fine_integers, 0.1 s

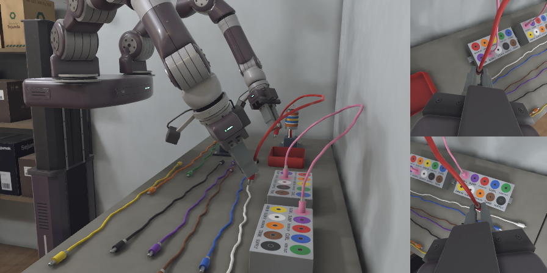R 575 -409 1059, 43 32 -84, 50 -86 -8, 13. L 585 72 1059, 43 -41 -80, -59 -80 9, 13. Base. Camera 678 -1088 1257, -26 94 -20, 96 27 0
57547,-40918,105921,-27374,-6987,-7633,1307,58499,7178,105888,26239,-8104,8101,1349,0,0,0

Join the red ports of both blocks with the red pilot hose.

62026,-40049,103629,-27183,-6885,-8371,0,63031,4564,103753,26056,-7890,8875,0,5,10,0
